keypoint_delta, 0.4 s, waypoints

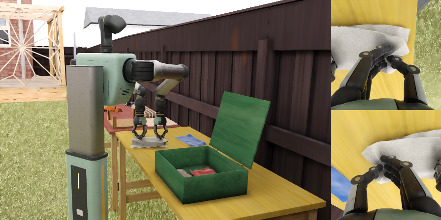R -32 570 2102, 0 100 1, -100 0 -6, 0, tips 0 -15 145, 23 -3 145, 0 2 147, -23 1 146. L -171 570 2093, -1 100 0, -100 -1 -7, 2, tips 0 11 143, 23 4 145, 0 -9 146, -23 -1 146. Base. Camera 634, 0 18 98, 100 -1 0

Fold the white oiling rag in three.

R499503501t500509496i500499499m500493497r500499499 L502504500503501501494501500t500496498i500500501m500503499r500503499 B500500500
